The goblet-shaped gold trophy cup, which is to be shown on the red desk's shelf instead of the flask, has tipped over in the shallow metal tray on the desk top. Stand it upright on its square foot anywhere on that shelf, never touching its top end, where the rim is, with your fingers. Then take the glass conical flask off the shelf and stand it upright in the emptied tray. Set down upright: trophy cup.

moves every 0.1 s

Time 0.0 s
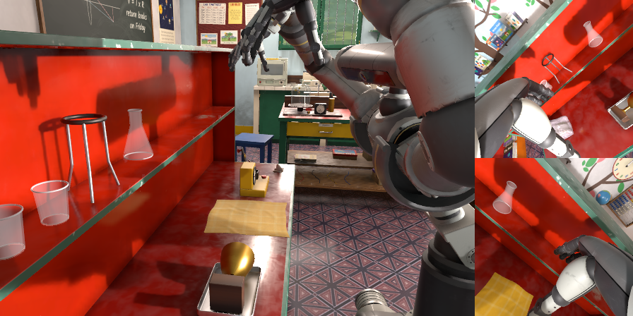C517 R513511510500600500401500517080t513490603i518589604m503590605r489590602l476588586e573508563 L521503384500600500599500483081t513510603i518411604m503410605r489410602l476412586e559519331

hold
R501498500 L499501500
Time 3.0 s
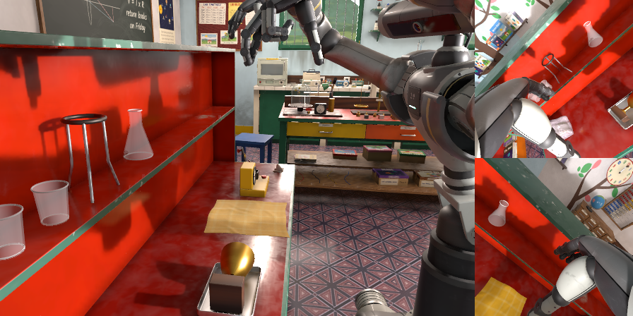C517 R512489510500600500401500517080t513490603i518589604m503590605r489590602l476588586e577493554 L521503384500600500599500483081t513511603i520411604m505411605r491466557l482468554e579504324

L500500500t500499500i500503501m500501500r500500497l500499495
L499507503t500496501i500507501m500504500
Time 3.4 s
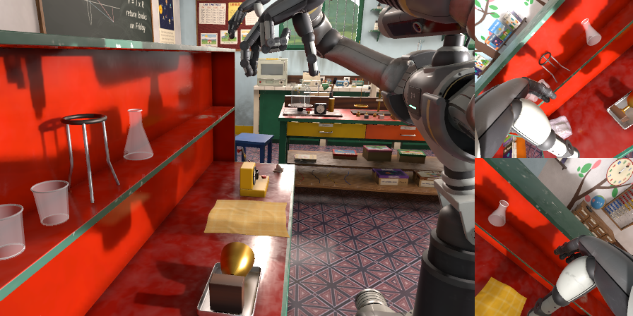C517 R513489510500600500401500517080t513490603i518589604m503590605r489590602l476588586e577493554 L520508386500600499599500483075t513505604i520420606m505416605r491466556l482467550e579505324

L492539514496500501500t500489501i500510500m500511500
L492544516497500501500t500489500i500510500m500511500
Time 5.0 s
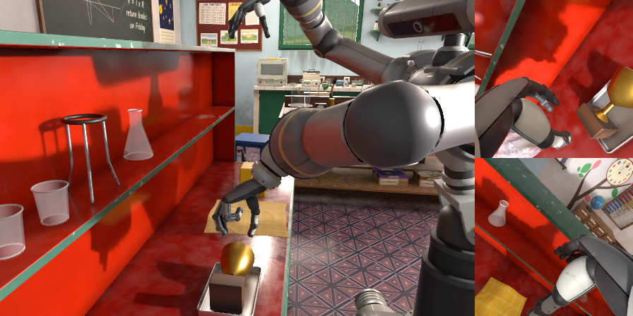C517 R513489510500600500401500517080t513490603i518589604m503590605r489590602l476588586e577493554 L504591415496597475599500483040t513487605i520434606m505435605r491466556l482467550e546520347

L492545517497500501500e480522528
L494538514497500501500e485519525
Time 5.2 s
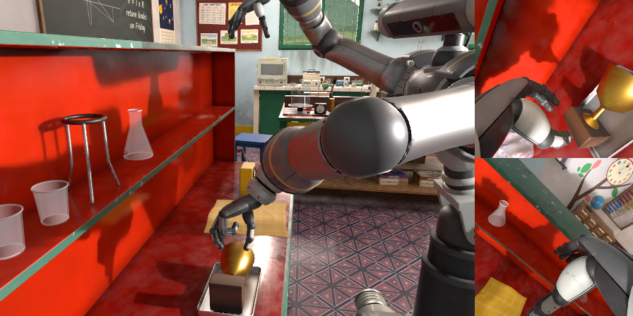C517 R512489510500600500401500517080t513490603i518589604m503590605r489590602l476588586e577493554 L503601419495596473599500483040t513487605i520434606m505435605r491466556l482467550e542525353

L495529511
L496517507499500500500
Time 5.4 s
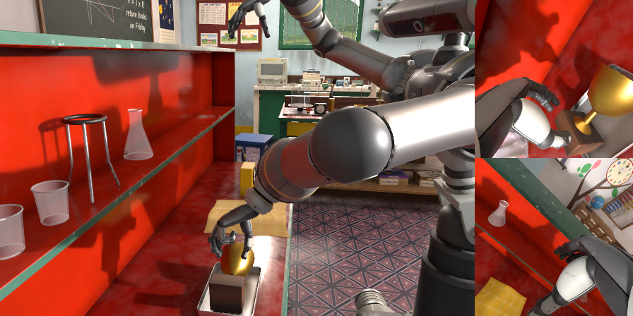C517 R513489510500600500401500517080t513490603i518589604m503590605r489590602l476588586e577493554 L502605421495596472599500483040t513487605i520434606m505435605r491466556l482467550e539529358

L499507502
hold
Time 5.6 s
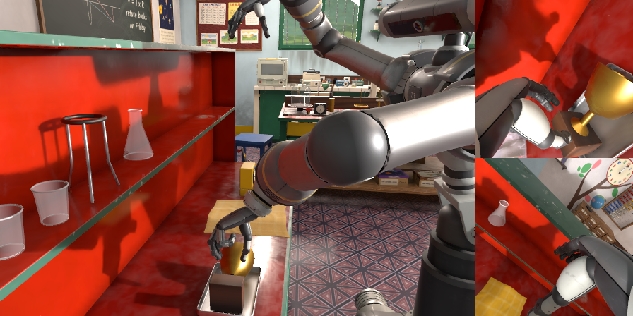C517 R512489510500600500401500517080t513490603i518589604m503590605r489590602l476588586e577493554 L501607421495596471599500483040t513487605i520434606m505435605r491466556l482467550e539530359

hold
hold
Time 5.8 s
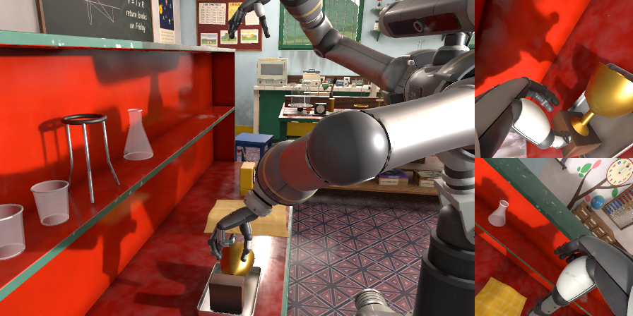C517 R513489510500600500401500517080t513490603i518589604m503590605r489590602l476588586e577493554 L501607421495596471599500483040t513487605i520434606m505435605r491466556l482467550e539530359

L500506500
L500513501
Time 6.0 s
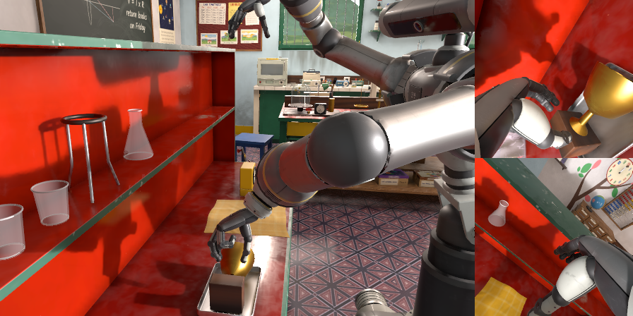C517 R513489510500600500401500517080t513490603i518589604m503590605r489590602l476588586e577493554 L501609421495596471599500483040t513487605i520434606m505435605r491466556l482467550e539530359

L500521501
L499525501500500501500t500498500i500502500m500502500
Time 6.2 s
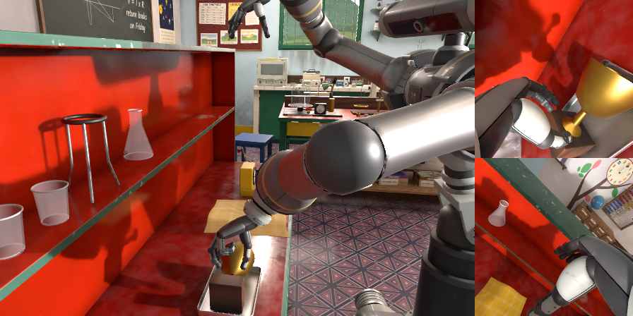C517 R513489510500600500401500517080t513490603i518589604m503590605r489590602l476588586e577493554 L501614422495596471599500483040t513487605i520434606m505435605r491466556l482467550e538533360

L500527501t500495500i500506500m500505500e497514509
L500527501t500492500i500509500m500508500e497513510
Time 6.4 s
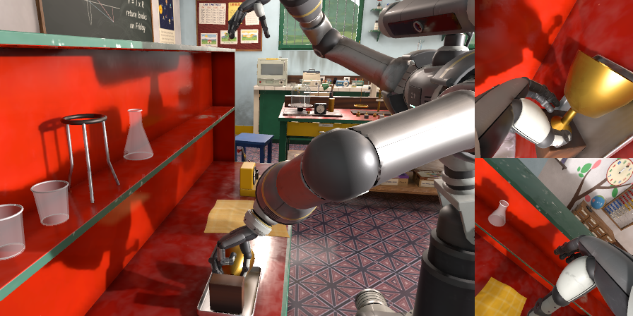C517 R513489510500600500401500517080t513490603i518589604m503590605r489590602l476588586e577493554 L501620422495596471599501483034t513485605i520438606m505438605r491466556l482467550e538536362

L499522501t500489500i500506500m500505500
L500516500500499500500t500495500i500506500m500505500
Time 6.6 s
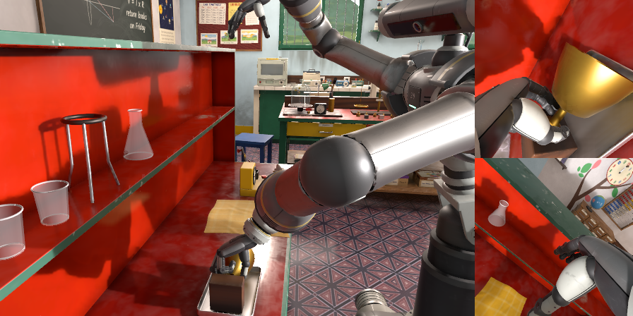C517 R512489510500600500401500517080t513490603i518589604m503590605r489590602l476588586e577493554 L501624422495596471599500483024t513478605i520442606m505442605r491466556l482467550e538539363

L500508500t500495500i500505500m500505500
L500503500500500500500t500497499i500503499m500502499
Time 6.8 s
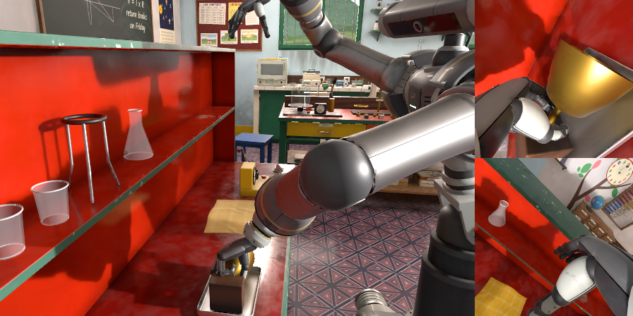C517 R513489510500600500401500517080t513490603i518589604m503590605r489590602l476588586e577493554 L501625422495596471599501484019t513477605i520445606m505445605r491466555l482467550e538541364

Lt500490497i500506498m500505498r500500498l501500498
Lt501487496i499507498m500506498
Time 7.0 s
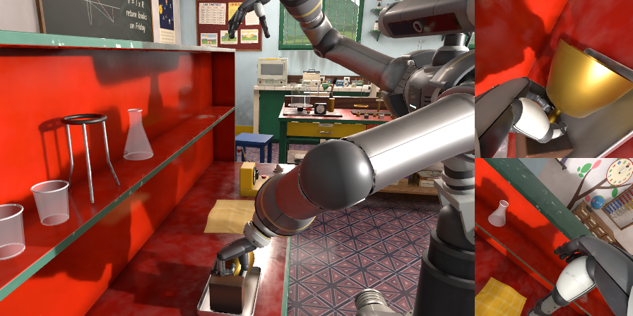C517 R513489510500600500401500517080t513490603i518589604m503590605r489590602l476588586e577493554 L501625422494596471599501483011t513471603i520448604m505447604r491466555l482467549e538541364

Lt501484495i499508498m500508498r500500497l501500498
Lt501486495i499507498m500507498l501500498
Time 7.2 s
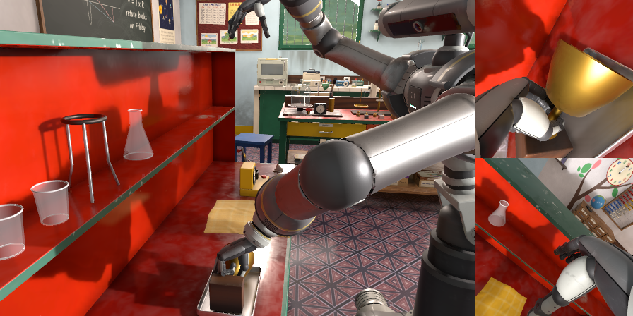C517 R513489510500600500401500517080t513490603i518589604m503590605r489590602l476588586e577493554 L501626422495596471599501483002t514467602i519453603m505450604r492466553l482467548e538541364

Lt501487495i499505499m500506498r500500498
Li499505499m499507497r500500498l500500498
Lt501488495m499508497r500500498l500500498
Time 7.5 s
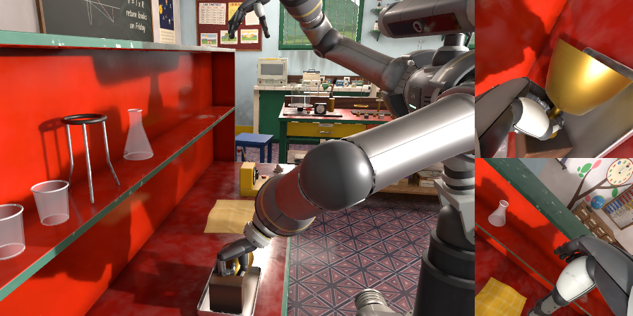C517 R513489510500600500401500517080t513490603i518589604m503590605r489590602l476588586e577493554 L501626422495595471599500483001t514466602i519454604m505450604r492466552l482467547e538541364

Lt501487495i500505498r500500498
Li500505498m500508497r500500498l500500498
Lt501486494r500499498
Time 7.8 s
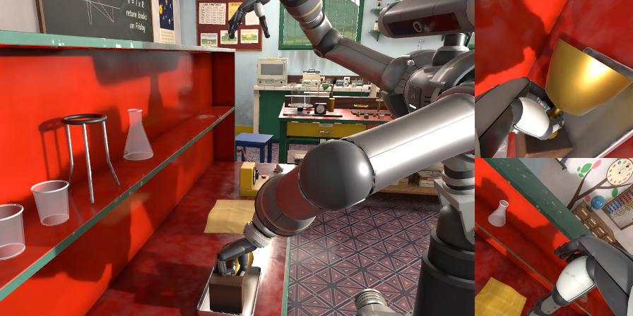C517 R513489510500600500401500517080t513490603i518589604m503590605r489590602l476588586e577493554 L501626422495595471599500483000t514466602i519455603m505451604r492466550l482467545e538541364

L500498500i499505498m500509496r500499498l500499498
L500492500502499501500
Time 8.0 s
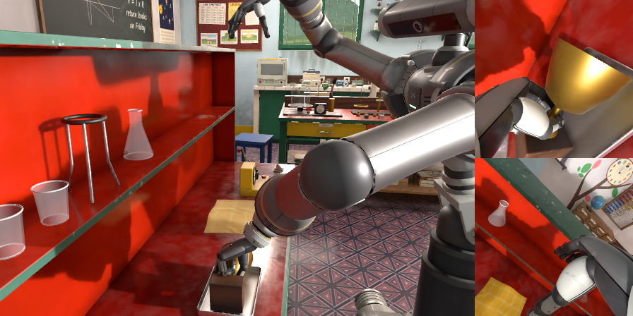C517 R512489510500600500401500517080t513490603i518589604m503590605r489590602l476588586e577493554 L501625422495596471599501484000t514465602i519455604m506452604r492466548l481466544e538541364

L500484500505497502500t500489496i499504499m499507497r500499499
L500473502509494503500t500487495i499506498m499507496r500499499l500499499
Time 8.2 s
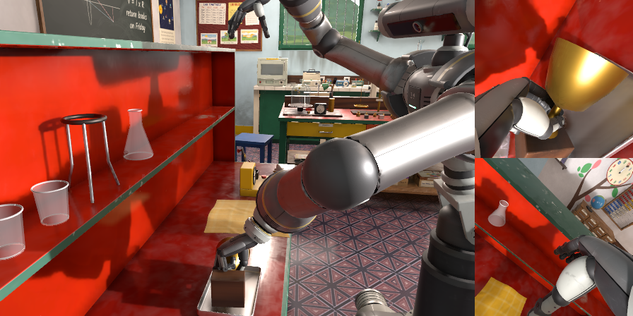C517 R512489510500600500401500517080t513490603i518589604m503590605r489590602l476588586e577493554 L501623422494596474599502486000t514465602i519454604m506452604r492465548l481466544e538540362

L499463505512493503500t500486494m499508496e505485485
L497460510514492504500i499508497m499509496r500499499e504485488
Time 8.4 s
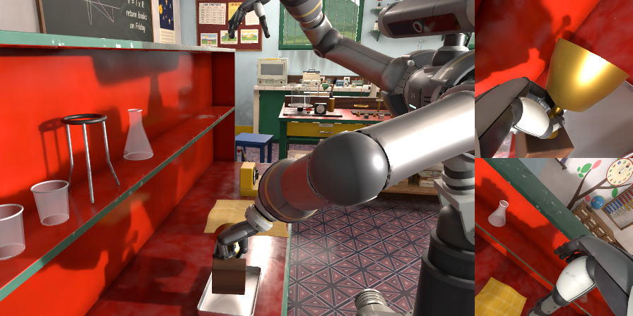C517 R513489510500600500401500517080t513490603i518589604m503590605r489590602l476588586e577493554 L501612424492599485600507493000t514465603i519454604m505452604r492465547l481465543e540537359

R500500500 L495462516515491504500e502490493
L495465521516491504500e499494500
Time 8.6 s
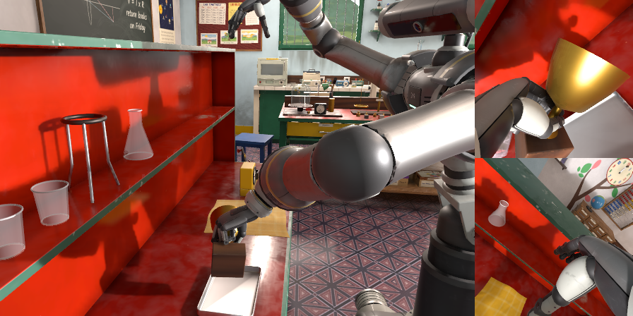C517 R513489510500600500401500517080t513490603i518589604m503590605r489590602l476588586e577493554 L500605428490599496599510501000t514465603i520455604m505452605r492464547l481465543e540534357

L494467525516491504500e497496504
L494468526516490504500e496497508
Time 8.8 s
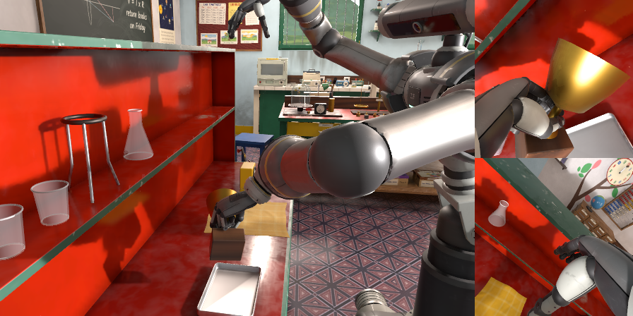C517 R512489509500600500401500517080t513490603i518589604m503590605r489590602l476588586e577493554 L498598434486599507599513510000t514465603i520455604m505452605r492464547l481465543e539533358

L494469526515490505500e495498509
L494469526515491505500e494498511
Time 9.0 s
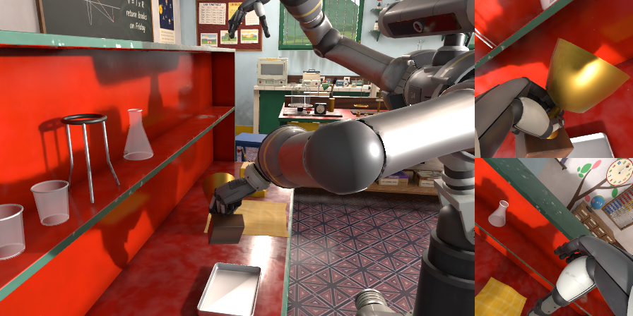C517 R513488509500600500401500517080t513490603i518589604m503590605r489590602l476588586e577493554 L497591440482597517597515519000t514465603i520455604m505452605r492464547l481465543e538533360

L493469526516491504500e494499511
L493469526516491504500e494499513
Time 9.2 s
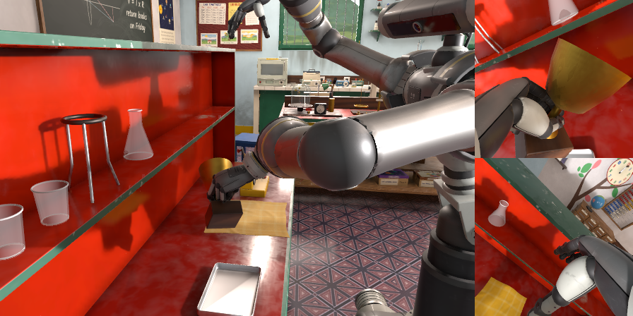C517 R512489510500600500401500517080t513490603i518589604m503590605r489590602l476588586e577493554 L495586445479595525596515525000t514465603i520455604m505452605r492464547l481465543e537533362

L494469526515491505500e493499515
L494469526515491505500e493499517
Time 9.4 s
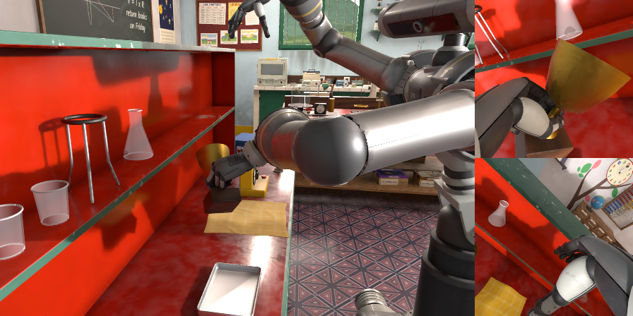C517 R513489510500600500401500517080t513490603i518589604m503590605r489590602l476588586e577493554 L493577453472589536592515536000t514465603i520455604m505452605r492464547l481465543e535532366

L494470526516491505500e493500518
L494470526516491505500e493500520
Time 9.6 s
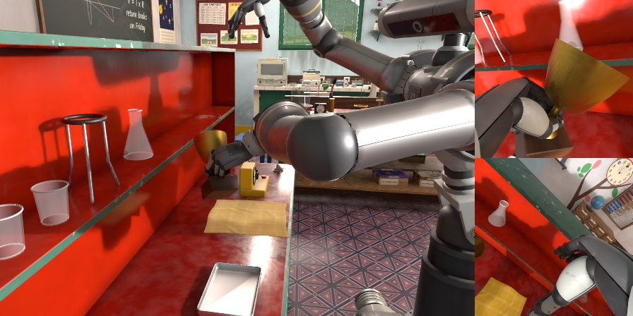C517 R512489510500600500401500517080t513490603i518589604m503590605r489590602l476588586e577493554 L492571459466583544589513544000t514465603i520455604m505452605r492464547l481465543e534532370

L494470526515491504500e493500522
L494470527515491504500e493500525
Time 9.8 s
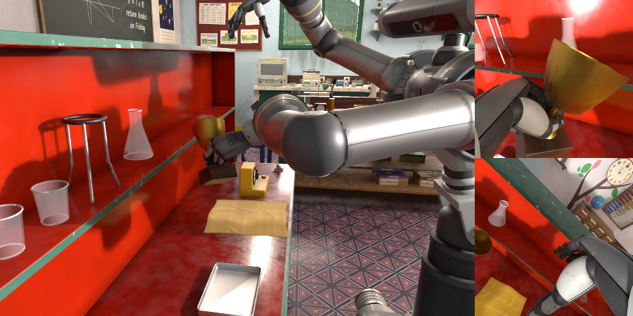C517 R512489510500600500401500517080t513490603i518589604m503590605r489590602l476588586e577493554 L490565463462578549586511549000t513465602i520456604m505453605r492464547l481465543e532532374

L494471528515490505500t501485494m500509495e493501527
L492473529516490505500e493501530
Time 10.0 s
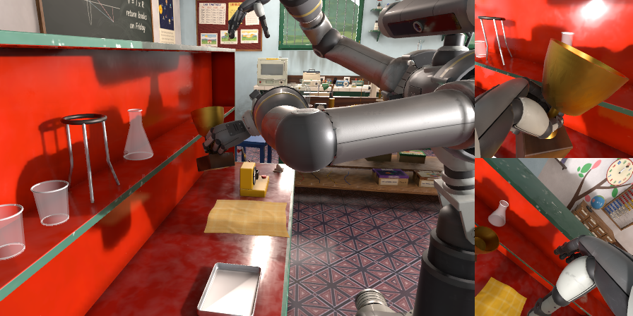C517 R512489510500600500401500517080t513490603i518589604m503590605r489590602l476588586e577493554 L488557471453569556581507559000t513464602i519456603m505453604r492464547l481465543e531532380

L490474531516491505500e494501532
L489475533515491505500e496501535
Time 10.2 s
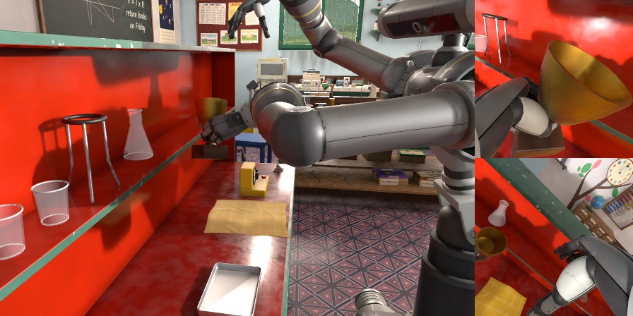C517 R512489510500600500401500517080t513490603i518589604m503590605r489590602l476588586e577493554 L485551479447560560576502565000t512462602i519457603m505455603r492464547l481465543e529533387

L489477534515491504500
L488480534514491504500i498506498m500506498e501511539
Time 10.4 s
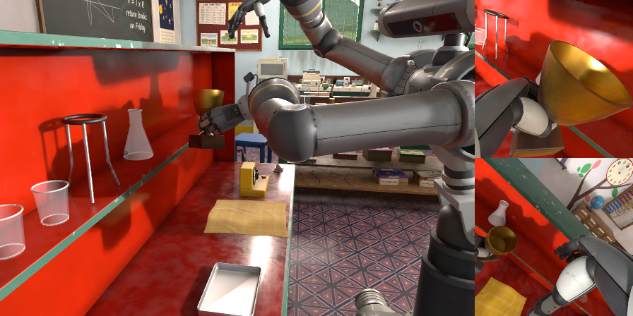C517 R513488510500600500401500517080t513490603i518589604m503590605r489590602l476588586e577493554 L482546486441551563571497570000t512462602i519457603m505455603r492464547l481465543e529533396

L488483532513492504500e502513539
L490488525510494503500t503488495e502506529
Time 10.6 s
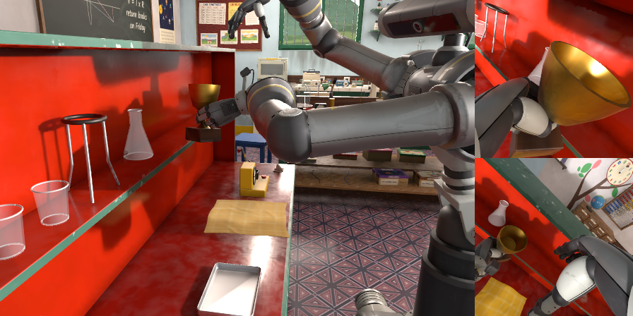C517 R512489510500600500401500517080t513490603i518589604m503590605r489590602l476588586e577493554 L480544492437545563568493573000t512462602i519456604m505456604r492464547l481465543e529536405

L494491516507496502500i499508497m499506497
L498494507
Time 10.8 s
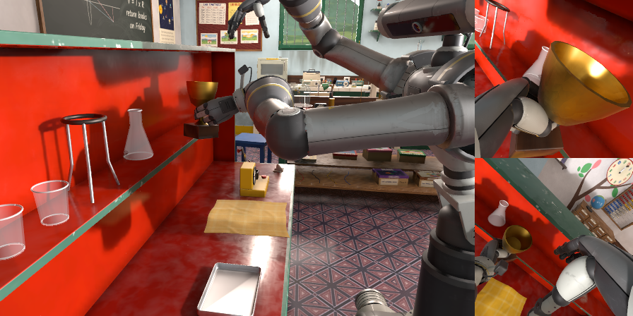C517 R512489510500600500401500517080t513490603i518589604m503590605r489590602l476588586e577493554 L478542496434541564566490575000t512462602i518456604m505456604r492464547l481465543e530537409

Lt503487494
hold
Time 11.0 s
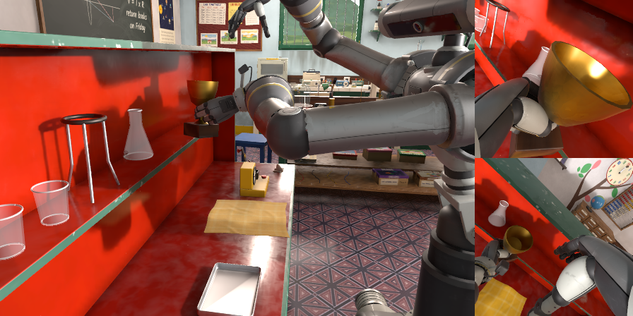C517 R513488510500600500401500517080t513490603i518589604m503590605r489590602l476588586e577493554 L478541496434540564566489575000t512462602i519457604m505456604r492464547l481465543e530536410

Lm500506497
L499499500
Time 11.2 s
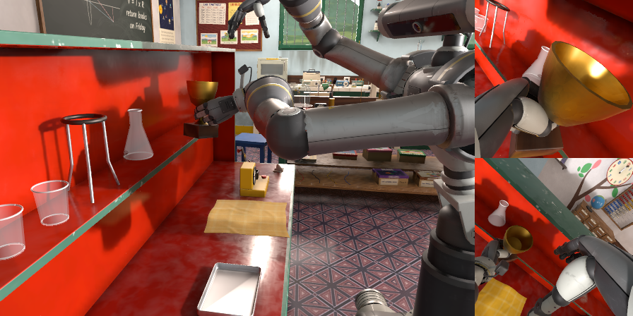C517 R512489510500600500401500517080t513490603i518589604m503590605r489590602l476588586e577493554 L478542496434540564566489575000t512462602i519457604m505456604r492464547l481465543e530537410

L494499503
L487500507501500500500
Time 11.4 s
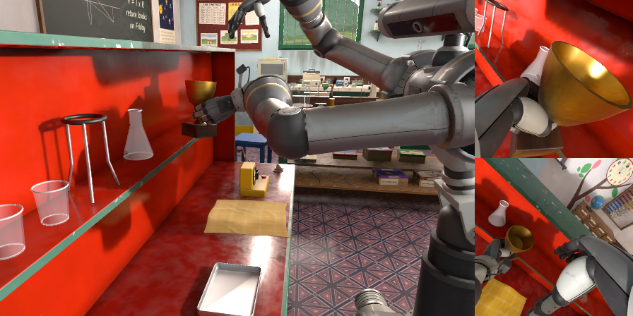C517 R513489509500600500401500517080t513490603i518589604m503590605r489590602l476588586e577493554 L476541497434540564566489575000t512462602i519457604m506456604r492464547l481465543e530536410

L477502512503500499500
L470504515503500498500e503497518
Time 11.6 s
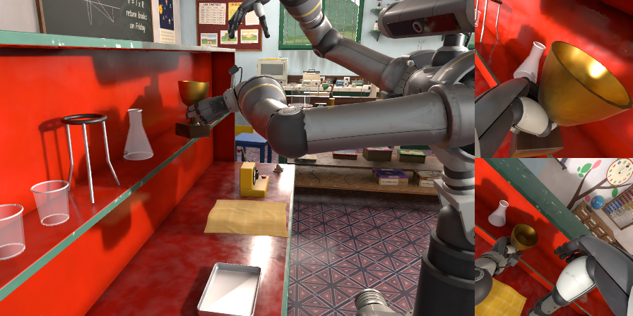C517 R512489510500600500401500517080t513490603i518589604m503590605r489590602l476588586e577493554 L472542499434539565566487574000t512462602i519457604m506456604r492464547l481465543e530537413

L468504517503500498500e504494523
L468503517503500498500e506493525
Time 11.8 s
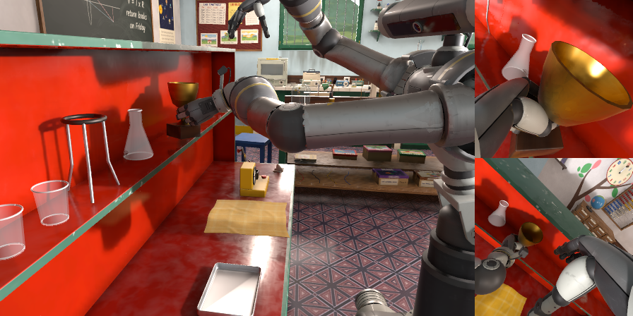C517 R512489510500600500401500517080t513490603i518589604m503590605r489590602l476588586e577493554 L463543504435538566565484574000t512462602i519457604m506456604r492464547l481465543e531536418

L473507514502500498500e505492522
L480510510502500499500e504492517
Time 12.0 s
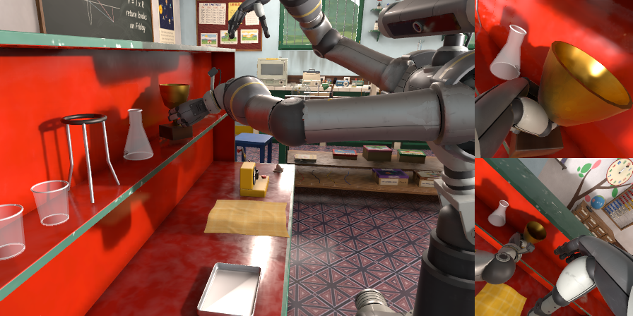C517 R512489510500600500401500517080t513490603i518589604m503590605r489590602l476588586e577493554 L457545507435538566565482574000t512462602i519457604m506456604r492464547l481465543e532534424

L488510506e503496511
L494507503
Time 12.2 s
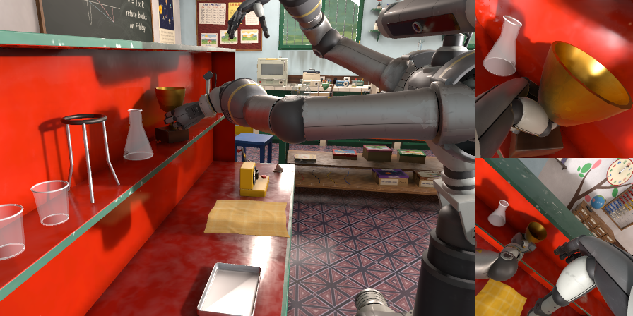C517 R512489510500600500401500517080t513490603i518589604m503590605r489590602l476588586e577493554 L455547508435537567565481574000t512462602i519457604m506456604r492464547l481465543e533533426

L499504501
hold
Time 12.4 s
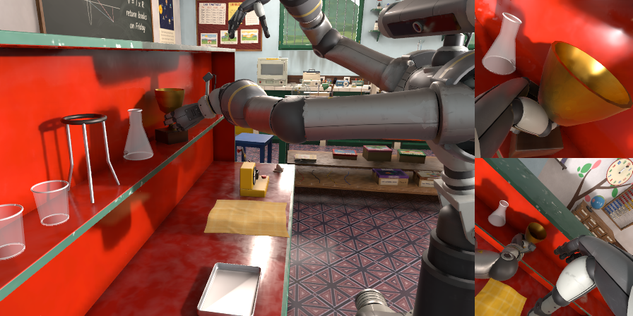C517 R513489510500600500401500517080t513490603i518589604m503590605r489590602l476588586e577493554 L455548508435537566565481574000t512462602i519457604m506456604r492464547l481465543e533533427

hold
L500501500t501493497i499504498m499503498
L500501500500499500500t499500500i500501500m500501500
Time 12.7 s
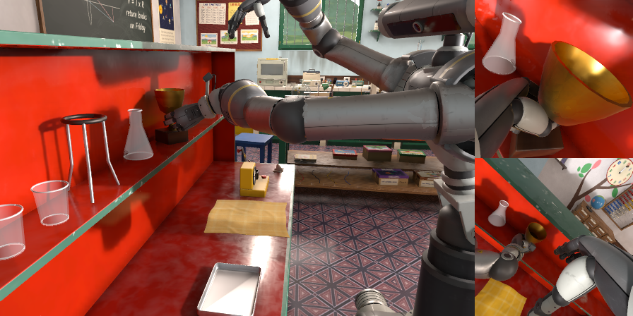C517 R512489510500600500401500517080t513490603i518589604m503590605r489590602l476588586e577493554 L455548508435538566565481574000t512462602i519457604m506456604r492464547l481465543e533533427

Lt500501500i500499500m500499500
hold
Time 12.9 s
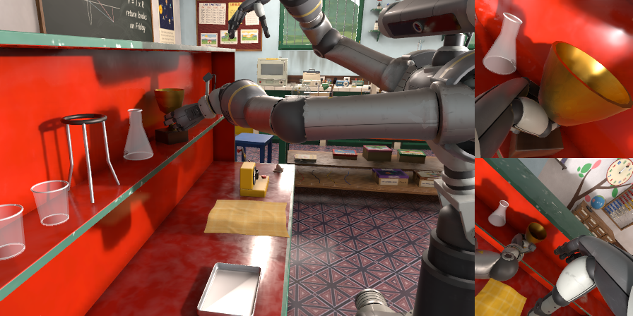C517 R513489510500600500401500517080t513490603i518589604m503590605r489590602l476588586e577493554 L455548508435538566564481574000t512463602i519456604m506455604r492464547l482465543e534533427

Lt500501500i500499500m500499500
Li500499500m500499500
Lt500505500i500495500m500494500
Lt501513501i501488500m500488500r500500501l501502503
